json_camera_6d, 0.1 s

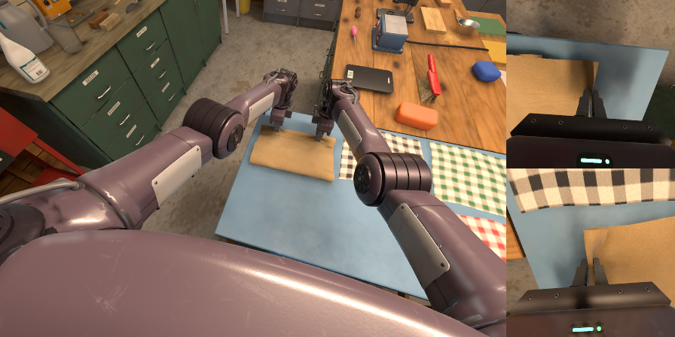R 252 -123 792, 0 52 86, -27 82 -50, 12. L 95 -162 814, 0 51 86, 28 -82 49, 6. Base. Camera 1517, 0 -51 -86
{"right": {"position": [0.252, -0.123, 0.792], "rotation": [0.962, 0.234, -0.143, -0.274, 0.824, -0.496], "gripper": 0.012}, "left": {"position": [0.095, -0.162, 0.814], "rotation": [-0.959, -0.242, 0.144, 0.282, -0.824, 0.492], "gripper": 0.006}, "base": [0.000, 0.000, 0.000]}

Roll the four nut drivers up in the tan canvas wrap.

{"right": {"position": [0.252, -0.122, 0.793], "rotation": [0.962, 0.233, -0.144, -0.274, 0.824, -0.495], "gripper": 0.011}, "left": {"position": [0.094, -0.160, 0.815], "rotation": [-0.959, -0.242, 0.144, 0.282, -0.824, 0.492], "gripper": 0.008}, "base": [0.000, 0.000, 0.000]}
